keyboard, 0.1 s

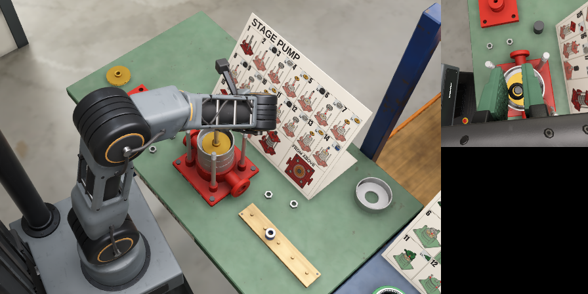R 9 985 723, -46 70 55, 76 -1 64, 19. Base. Camera 1254, 2 85 53, 100 -2 0

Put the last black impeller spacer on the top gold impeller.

> f3 x4
